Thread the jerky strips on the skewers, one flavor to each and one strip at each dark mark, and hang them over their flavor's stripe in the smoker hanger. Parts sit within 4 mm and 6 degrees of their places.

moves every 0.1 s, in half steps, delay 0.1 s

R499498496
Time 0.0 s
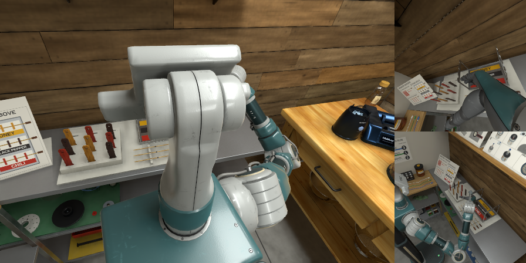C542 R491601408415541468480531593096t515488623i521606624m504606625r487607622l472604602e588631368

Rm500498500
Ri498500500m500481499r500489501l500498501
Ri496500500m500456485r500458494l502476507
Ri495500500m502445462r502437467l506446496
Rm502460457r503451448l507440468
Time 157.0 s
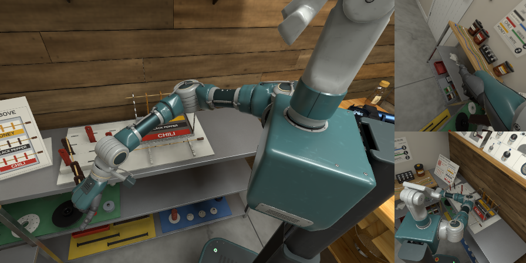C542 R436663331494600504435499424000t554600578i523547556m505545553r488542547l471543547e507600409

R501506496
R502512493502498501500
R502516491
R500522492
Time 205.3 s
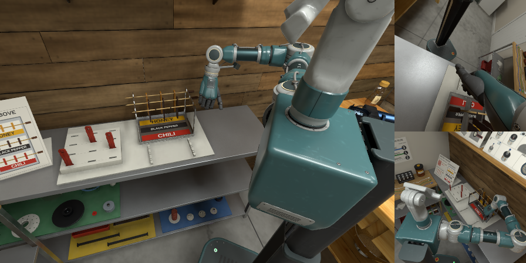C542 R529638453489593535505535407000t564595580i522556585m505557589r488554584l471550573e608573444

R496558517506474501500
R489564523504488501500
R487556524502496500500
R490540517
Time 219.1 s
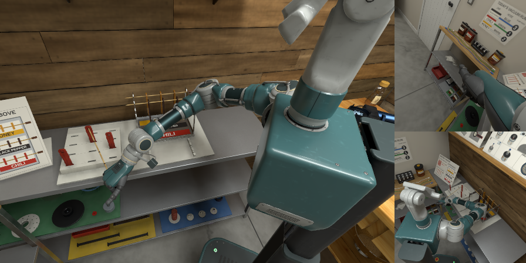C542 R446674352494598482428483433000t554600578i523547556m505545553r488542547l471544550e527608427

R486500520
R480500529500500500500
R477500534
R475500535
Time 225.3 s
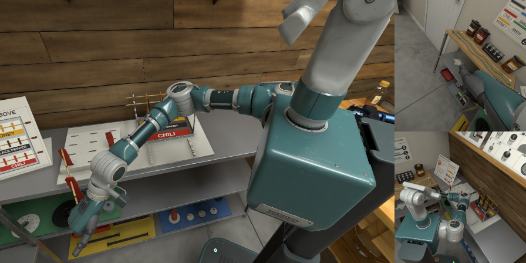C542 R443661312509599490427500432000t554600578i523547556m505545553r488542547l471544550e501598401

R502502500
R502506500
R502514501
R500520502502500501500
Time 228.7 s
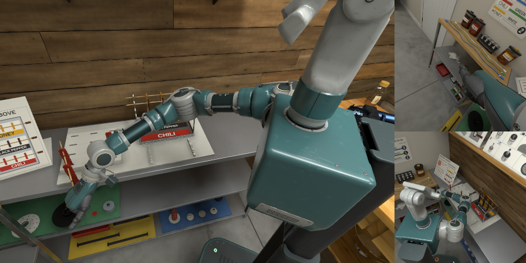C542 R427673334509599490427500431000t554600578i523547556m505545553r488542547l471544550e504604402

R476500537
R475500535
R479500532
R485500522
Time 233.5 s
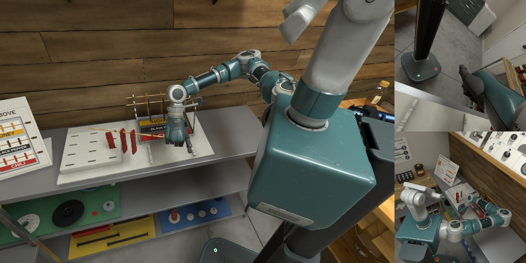C542 R500658403495599511513511401000t554600578i523547556m505545553r488542547l471544550e565585450

R600490591509482496500e601474502
R604492590509484496500
R606492590508486498500
R606490588508488498500
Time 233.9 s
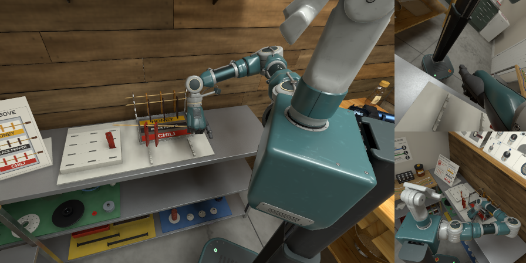C542 R520656422496599515525516404000t554600578i523547556m505545553r488542547l471544550e585580450

R608490587508488498500
R605490586509488496500
R603488586509488496500
R598488583510488498500
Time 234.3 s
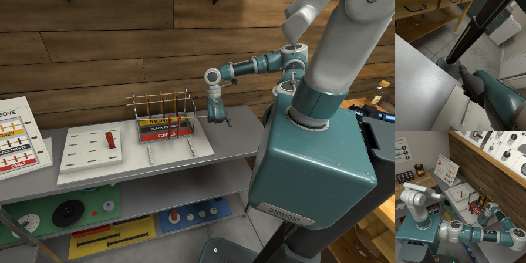C542 R542654440496598520533520408000t554600578i523547556m505545553r488542547l471544550e605575445

R593488580508488498500
R580490569508490498500e549490474
R567490554506492499500
R544494537504494499500
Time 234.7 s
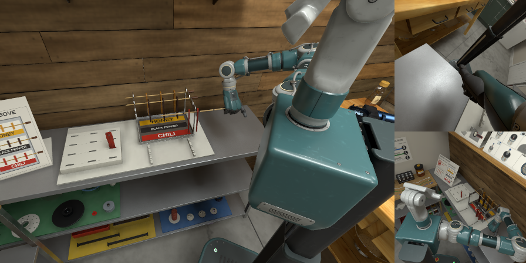C542 R560652455495597525541524412000t554600578i523547556m505545553r488542547l471544550e618571439

R528496522
R511498510502498500500
hold
R500498498502500500500
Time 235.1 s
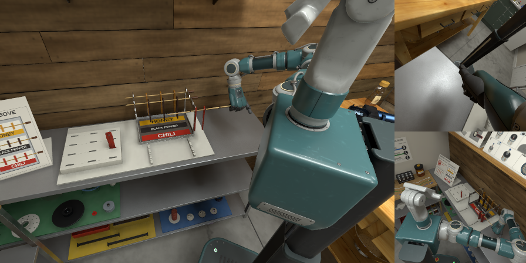C542 R565651460495597525543525413000t554600578i523547556m505545553r488542547l471544550e622570437

hold
hold
R498500499
R496502501
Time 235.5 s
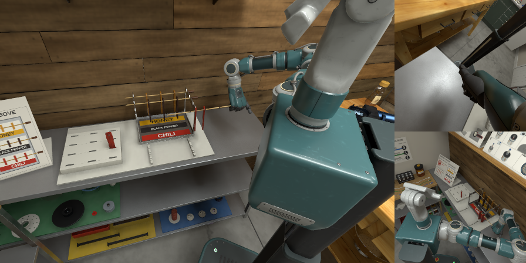C542 R565651460495596526543526414000t554600578i523547556m505545553r488542547l471544550e622570437

R491506506499500502500
R488510511
R484510518499500502500
R484508527
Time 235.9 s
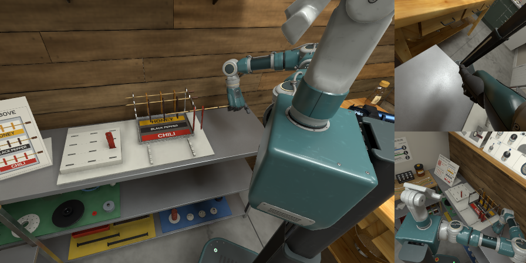C542 R563653462494597525543525413000t554600578i523547556m505545553r488542547l471544550e620571438

R484504535
R483500541
R482498535
R479498526
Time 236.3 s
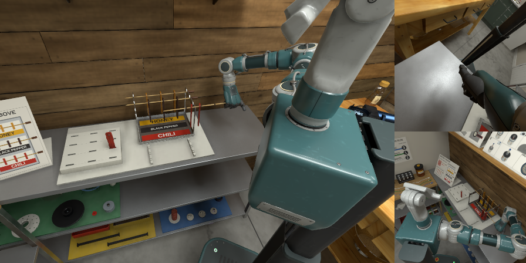C542 R560654470494597525543525413000t554600578i523547556m505545553r488542547l471544550e615572441

R475498508
R470498495
R462498487
R455498484
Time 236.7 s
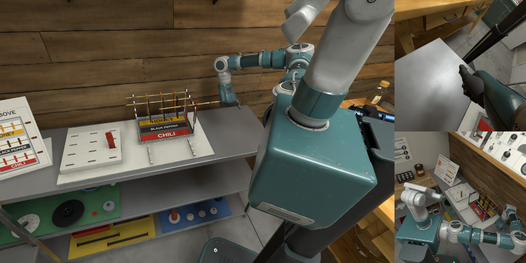C542 R554654472494597525543525413000t554600578i523547556m505545553r488542547l471544550e610574443

R451498483
R453498483
R455498482
R457498484
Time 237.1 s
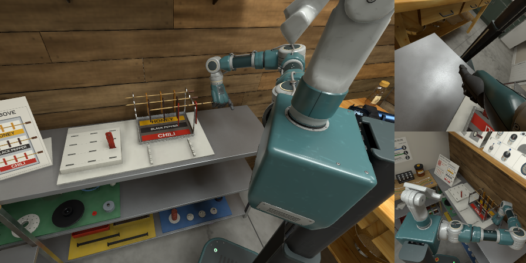C542 R544654469494597525543525413000t554600578i523547556m505545553r488542547l471544550e603575446

R468498487
R482498492
R492498494
R497498495
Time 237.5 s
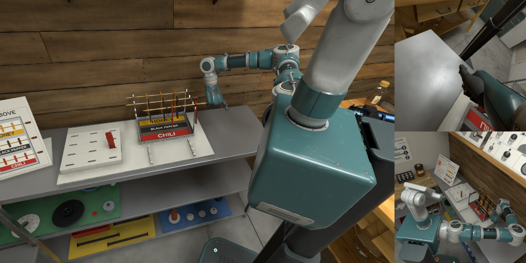C542 R538654467494597525543525413000t554600578i523547556m505545553r488542547l471544550e598577448

hold
hold
hold
hold
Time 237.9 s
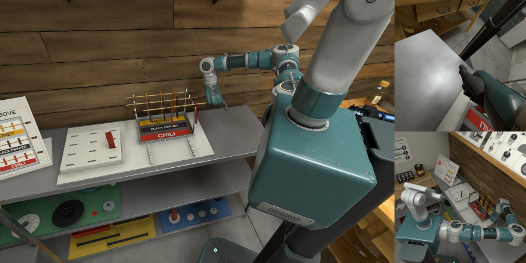C542 R538654467494597525543525413000t554600578i523547556m505545553r488542547l471544550e598577448

R505498495
R509498494
R512498491
R516500480
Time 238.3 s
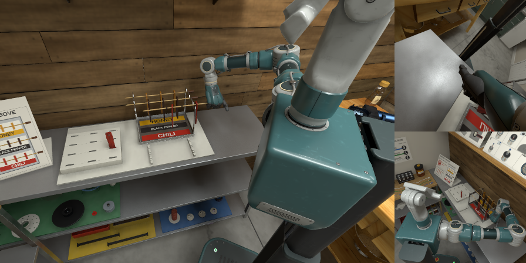C542 R539654466494597525543525413000t554600578i523547556m505545553r488542547l471544550e599577448

R521500466
R530498462
R539498466
R552498483
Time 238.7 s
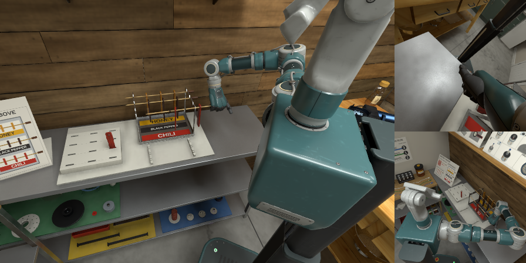C542 R543654461494596526543526413000t554600578i523547556m505545553r488542547l471544550e604575446

R560498502
R567498515
R570500518
R572500518e546494477
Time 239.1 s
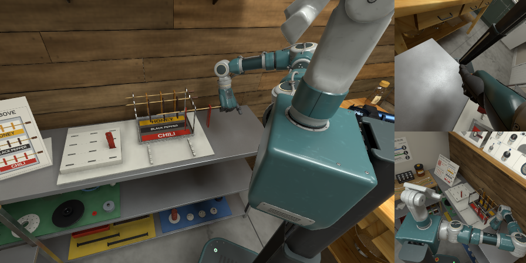C542 R556654462494597525543525413000t554600578i523547556m505545553r488542547l471544550e613572442

R568498518
R559498521
R545498526
R520498532
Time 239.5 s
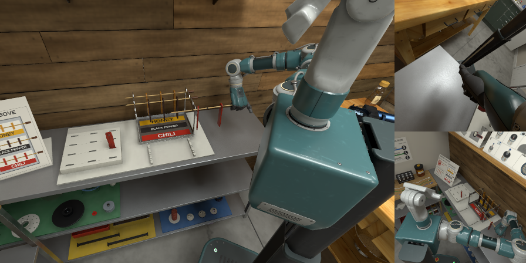C542 R569654466494597525543525413000t554600578i523547556m505545553r488542547l471544550e621570437

R501498537
R488500536
R483500531
R477498516
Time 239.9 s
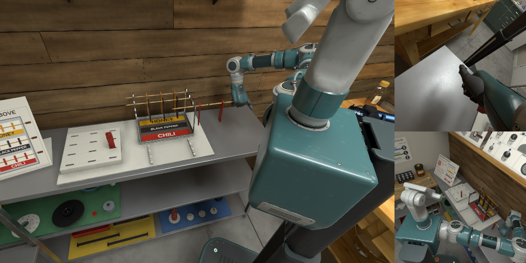C542 R569654474494597525543525413000t554600578i523547556m505545553r488542547l471544550e620571438

R473498500
R467498490
R460498487
R457498486
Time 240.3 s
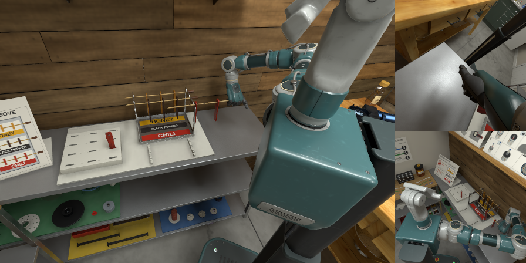C542 R563654474494597525543525413000t554600578i523547556m505545553r488542547l471544550e615572441

R457498486
R468498487
R481498490
R492498494
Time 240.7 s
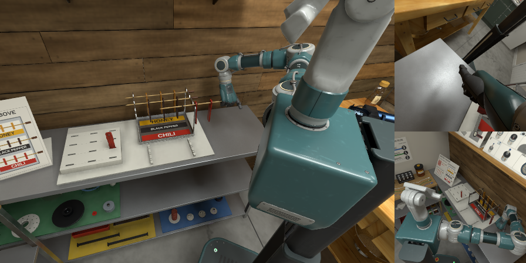C542 R556654472494597525543525413000t554600578i523547556m505545553r488542547l471544550e610573443

R495498495
hold
hold
hold
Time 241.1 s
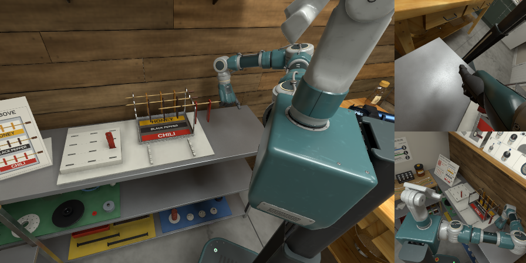C542 R555654472494597525543525413000t554600578i523547556m505545553r488542547l471544550e609574444

R503498495
R507498494
R510498491
R513498487
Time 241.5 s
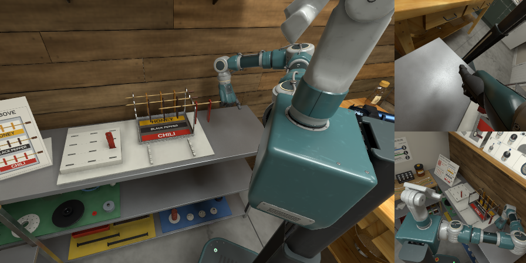C542 R555654472494597525543525413000t554600578i523547556m505545553r488542547l471544550e610574443

R518496471
R519494458
R512492448498502500500
R501492444496504501500
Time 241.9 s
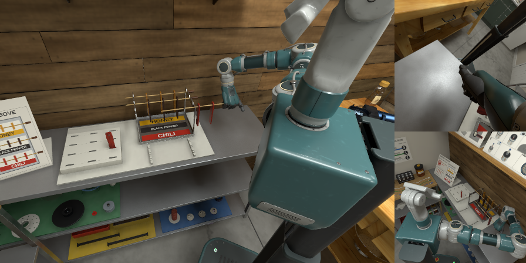C542 R558653466494597525543526413000t554600578i523547556m505545553r488542547l471544550e614572441

R477490440494506499500
R454490437491506498500
R439488435491508498500
R436488433491510498500
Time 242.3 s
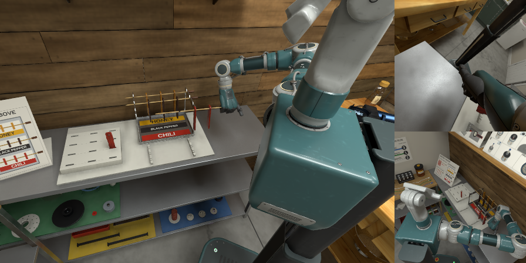C542 R552652454496598521539521411000t554600578i523547556m505545553r488542547l471544550e614572441

R436488433492510500500
R436488431490508500500
R438486431489510498500
R441488428489512498500
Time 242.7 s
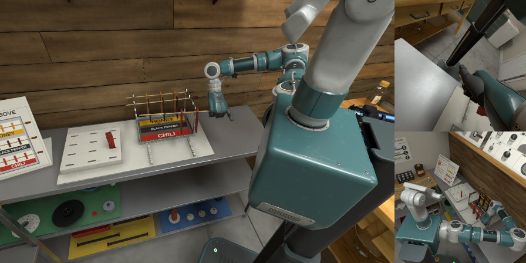C542 R539650440498599516533515407000t554600578i523547556m505545553r488542547l471544550e606575445

R448490420492516500500
R456494410492520500500
R465496397492524500500
R469498388492530502500
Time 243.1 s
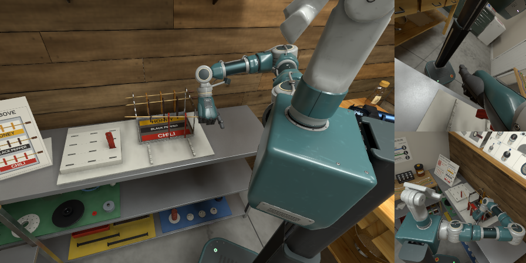C542 R529648423501599510522510403000t554600578i523547556m505545553r488542547l471544550e597577448

R472502377494536501500e481504507
R472504367494542501500e470504505
R465506362494544501500
R458506360494546501500
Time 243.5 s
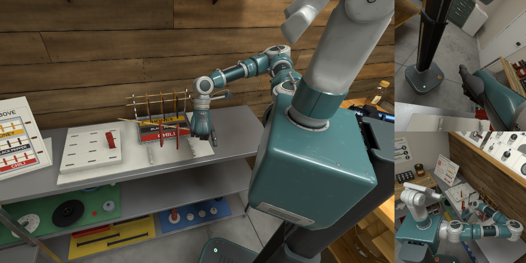C542 R522649398503600506496506400000t554600578i523547556m505545553r488542547l471544550e591579449

R446506361494548501500
R437506365497548503500
R423504370497548503500e370534488
R414502375495548503500e358538473
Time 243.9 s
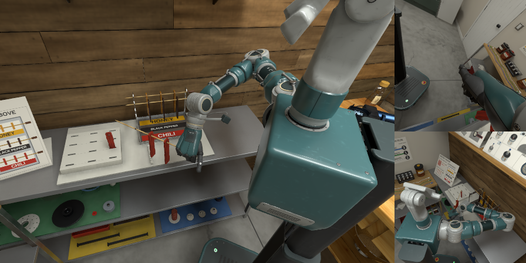C542 R508650368505600502460504409000t554600578i523547556m505545553r488542547l471544550e566586450

R403502381495548503500
R398504391495546503500
R403512412497540503500
R414524434497532503500
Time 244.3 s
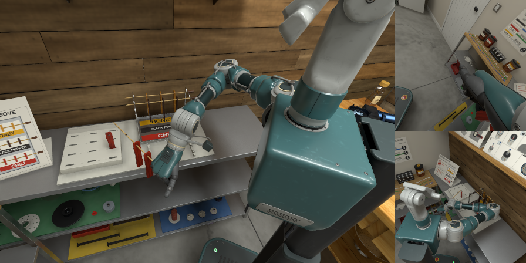C542 R491651348505600497436501423000t554600578i523547556m505545553r488542547l471544550e543593443

R438540464499520504500
R459550483501510504500
R476544495
R487530499
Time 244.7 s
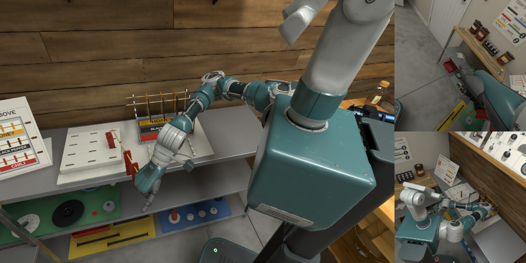C542 R479659341504600496427500432000t554600578i523547556m505545553r488542547l471544550e532602434

R494516499
hold
hold
hold
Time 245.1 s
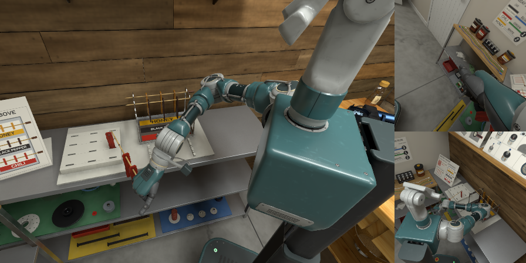C542 R478662341503600496427500432000t554600578i523547556m505545553r488542547l471544550e531605433

R501502498
R501504496
R501510494
R501516494
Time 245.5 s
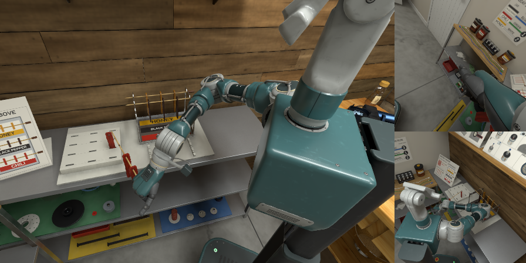C542 R478663341503600496427499432000t554600578i523547556m505545553r488542547l471544550e532605432

R499522494
R497526497500498500500e497504497
R496528499
R494528501
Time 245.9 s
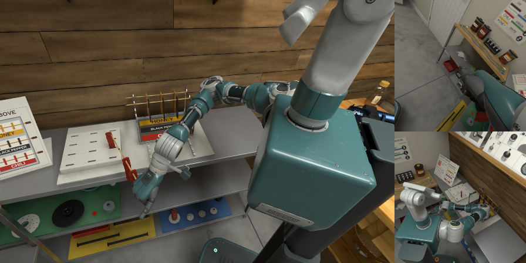C542 R477668340504600496428500431000t554600578i523547556m505545553r488542547l471544550e531607431

R491520506
R490510509
R490504509
R495502503
